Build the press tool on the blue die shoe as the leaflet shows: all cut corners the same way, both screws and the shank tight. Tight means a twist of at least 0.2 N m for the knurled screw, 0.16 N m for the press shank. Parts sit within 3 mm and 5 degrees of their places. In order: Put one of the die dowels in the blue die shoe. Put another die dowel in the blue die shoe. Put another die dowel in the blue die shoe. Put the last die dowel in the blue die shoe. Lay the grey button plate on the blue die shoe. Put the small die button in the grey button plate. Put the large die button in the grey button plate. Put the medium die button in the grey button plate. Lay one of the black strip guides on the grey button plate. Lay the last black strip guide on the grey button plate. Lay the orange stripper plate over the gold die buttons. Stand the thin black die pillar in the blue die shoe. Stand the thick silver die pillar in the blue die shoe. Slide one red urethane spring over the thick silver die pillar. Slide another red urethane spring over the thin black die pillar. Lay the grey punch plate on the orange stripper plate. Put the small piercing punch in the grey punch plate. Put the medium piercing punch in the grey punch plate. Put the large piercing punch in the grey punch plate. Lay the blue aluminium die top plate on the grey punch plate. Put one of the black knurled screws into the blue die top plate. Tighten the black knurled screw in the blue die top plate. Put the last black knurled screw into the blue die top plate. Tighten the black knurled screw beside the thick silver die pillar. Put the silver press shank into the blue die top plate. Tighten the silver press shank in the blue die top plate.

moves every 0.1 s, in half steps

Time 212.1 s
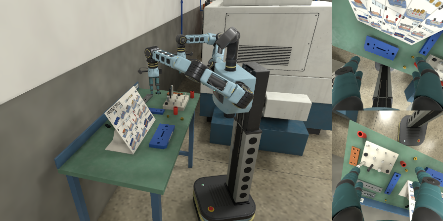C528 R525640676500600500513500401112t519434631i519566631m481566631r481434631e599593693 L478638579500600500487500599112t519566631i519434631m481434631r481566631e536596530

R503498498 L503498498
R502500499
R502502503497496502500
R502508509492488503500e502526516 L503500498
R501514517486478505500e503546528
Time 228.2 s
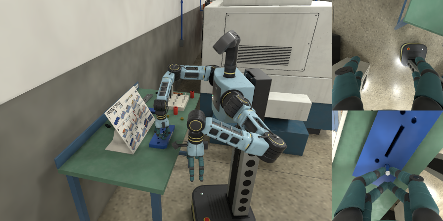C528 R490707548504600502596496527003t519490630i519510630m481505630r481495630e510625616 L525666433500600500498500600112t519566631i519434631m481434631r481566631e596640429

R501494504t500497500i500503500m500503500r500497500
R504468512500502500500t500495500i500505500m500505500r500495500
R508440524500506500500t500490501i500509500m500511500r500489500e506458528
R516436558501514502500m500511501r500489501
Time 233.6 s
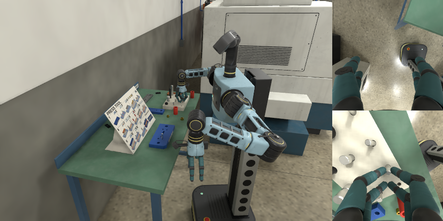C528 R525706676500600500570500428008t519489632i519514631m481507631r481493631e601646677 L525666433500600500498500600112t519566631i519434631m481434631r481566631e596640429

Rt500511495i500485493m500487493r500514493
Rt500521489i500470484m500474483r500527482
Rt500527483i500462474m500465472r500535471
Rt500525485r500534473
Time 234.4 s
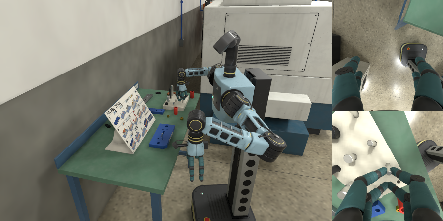C528 R525702676500600500570500428003t519493630i519512630m481505630r481496630e602645677 L525666434500600500498500600112t519566631i519434631m481434631r481566631e596640429

R502440499e497502500
R501458502
hold
hold
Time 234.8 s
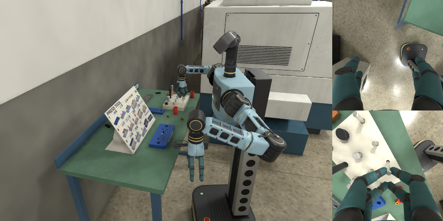C528 R525695676500600500570500428003t519493630i519512630m481505630r481496630e602646677 L525666433500600500498500600112t519566631i519434631m481434631r481566631e596639429

hold
R492484473499504498500
R480468445499508498500
R466458410500512500500e446482518
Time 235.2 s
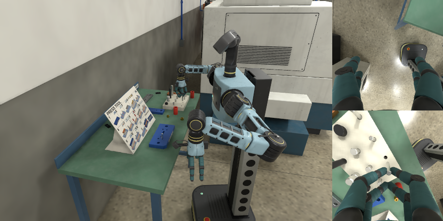C528 R523693671500600500568499427003t519493630i519512630m481505630r481496630e600645678 L526666434500600500498500600112t519566631i519434631m481434631r481566631e596639429

R457458387500514500500e429478522
R453462375499514498500
R451466369497514500500
R451476369497514500500
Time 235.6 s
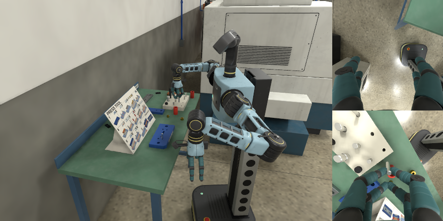C528 R515686651501600500562499421003t519493630i519512630m481505630r481496630e586639682 L525666433500600500498500600112t519566631i519434631m481434631r481566631e596639429

R451486366497516500500
R451498366496516501500
R451504364496516501500
R451508364496516501500e364430460
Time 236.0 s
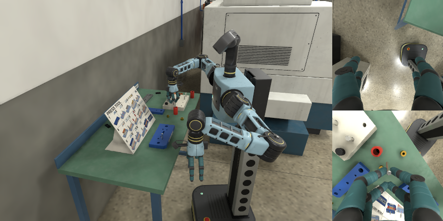C528 R506686629501600500554499416003t519493630i519512630m481505630r481496630e565627681 L525666433500600500498500600112t519566631i519434631m481434631r481566631e596639429

R451510364496516501500e365432445
R451510366496516501500
R451510366496516501500
R451510366496516501500
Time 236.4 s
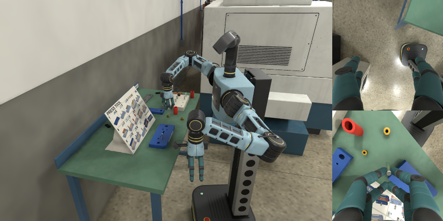C528 R497688606502600499546498411003t519493630i519512630m481505630r481496630e542617670 L525666433500600500498500600112t519566631i519434631m481434631r481566631e596640429

R451512364496516501500
R451512364496516501500
R451512364496516501500e414492387
R450510365494514502500
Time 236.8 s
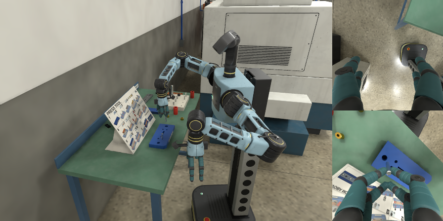C528 R489690584503600498537497407003t519493630i519512630m481505630r481496630e524614653 L525666433500600500498500600112t519566631i519434631m481434631r481566631e596640429

R451510366496514501500
R451512366496516501500
R453520372497516502500
R460534392497514502500
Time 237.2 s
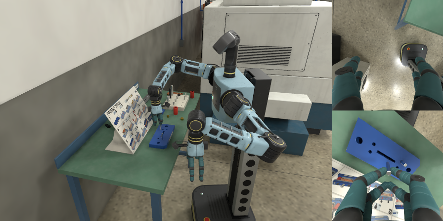C528 R481692565503600497530496405003t519493630i519512630m481505630r481496630e514616632 L525666433500600500498500600112t519566631i519434631m481434631r481566631e596640429

R471544419
R483536455497506502500
R493520480
hold
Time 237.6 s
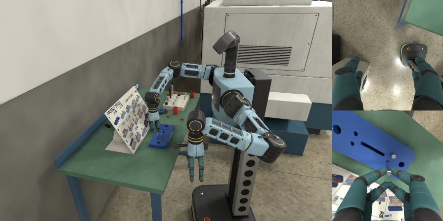C528 R477698554502600496526496403003t519493630i519512630m481505630r481496630e511621621 L525666433500600500498500600112t519566631i519434631m481434631r481566631e596640429

Rt500523487i500462473
hold
hold
R501504502498500501500
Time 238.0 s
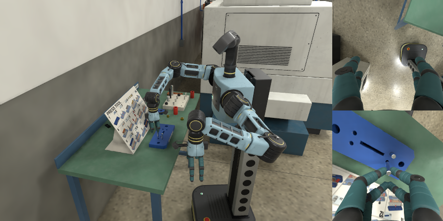C528 R477698554502600496526496403003t519492630i519511630m481505630r481496630e511621621 L525666433500600500498500600112t519566631i519434631m481434631r481566631e596640429

R502510503
R502514503
R504516502
R503516500
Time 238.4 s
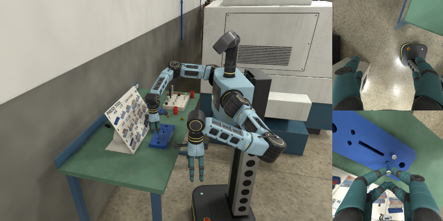C528 R477701554502600495526495404003t519492630i519511630m481505630r481496630e511622621 L525666433500600500498500600112t519566631i519434631m481434631r481566631e596640429

R503514500
R501510502
hold
hold
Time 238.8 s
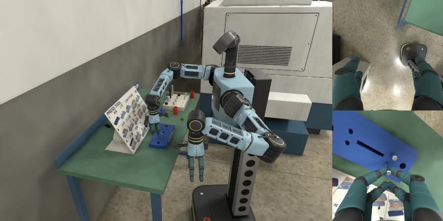C528 R477702554502600495526495404003t519492630i519511630m481505630r481496630e511623621 L525666433500600500498500600112t519566631i519434631m481434631r481566631e596640429

hold
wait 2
R502498503
hold
hold
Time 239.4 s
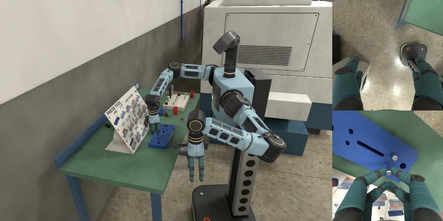C528 R477702554501600495526495404003t519492630i519511630m481505630r481496630e511623621 L525666433500600500498500600112t519566631i519434631m481434631r481566631e596640429

R502498503
hold
hold
R502508503
R504516502
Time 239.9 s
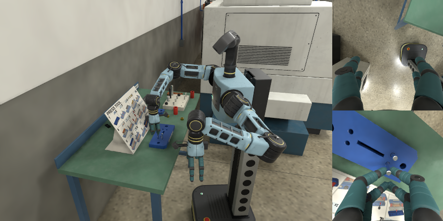C528 R477703554501600495526495404003t519492630i519511630m481505630r481496630e511623621 L525666433500600500498500600112t519566631i519434631m481434631r481566631e596640429

R504524502
R504524502
R502518503
hold
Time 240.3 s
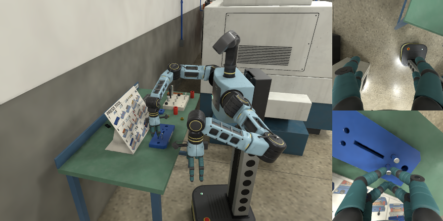C528 R477706554502600495526495404003t519492630i519511630m481505630r481496630e510625620 L525666433500600500498500600112t519566631i519434631m481434631r481566631e596640429

hold
Rt500518491i500470482m500474482r500526482
R501502502t500506497i500489495m500490495r500510495
R501500502t500499500i500501500m500501500r500499500
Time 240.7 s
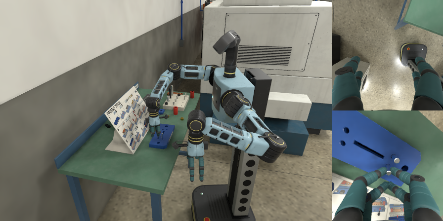C528 R477706554502600495526495404003t518492630i519512630m481505630r481495630e510625620 L525666433500600500498500600112t519566631i519434631m481434631r481566631e596640429

R502494503t500497500i500503500m500503500r500497500
R504466505t500495500i500505500m500505500r500495500
R507438515500498503500t500489500i500510500m500512500r500488500
R520436550501494502500r500488500
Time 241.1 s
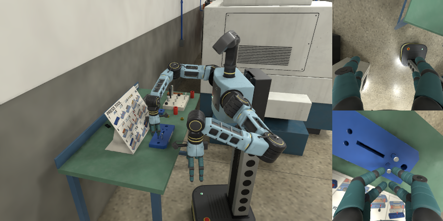C528 R477704554501600495526495404012t518488630i519516631m481509630r481491631e511623622 L525666433500600500498500600112t519566631i519434631m481434631r481566631e596640429

R535454589501490502500t500494500i500503500
R545476619502488499500m500504500
R551488632502486499500e543476616
R550492635502486499500t500500501
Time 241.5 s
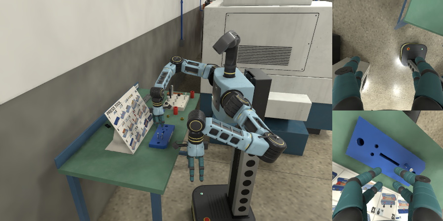C528 R483696571500600496532496405025t519480630i519521631m481519631r481481631e516617639 L525666433500600500498500600112t519566631i519434631m481434631r481566631e596640429

R552494634502486499500
R552494634502486499500
R553494633502486499500
R553496636503486498500
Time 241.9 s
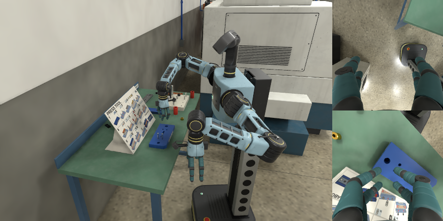C528 R492695593500600496540496408024t519480631i519521631m481519631r481480631e528616658 L525666433500600500498500600112t519566631i519434631m481434631r481566631e596640429

R553494636504486499500
R553496636504486499500
R552494634503486500500
R551496632502486499500
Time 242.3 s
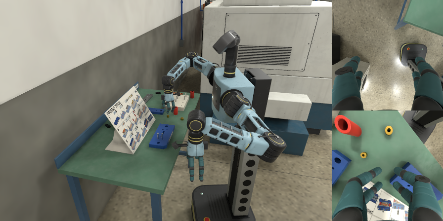C528 R500694615500600497547497412024t519480631i519521631m481520631r481480631e548621674 L525666433500600500498500600112t519566631i519434631m481434631r481566631e596640429

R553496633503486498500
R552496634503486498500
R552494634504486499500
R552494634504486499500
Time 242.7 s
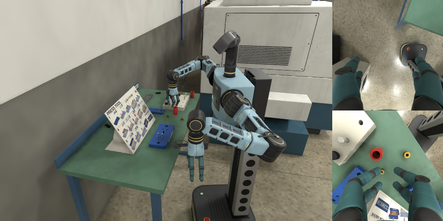C528 R508693637500600497554497416024t519480631i519521631m481520631r481480631e571631682 L525666433500600500498500600112t519566631i519434631m481434631r481566631e596639429

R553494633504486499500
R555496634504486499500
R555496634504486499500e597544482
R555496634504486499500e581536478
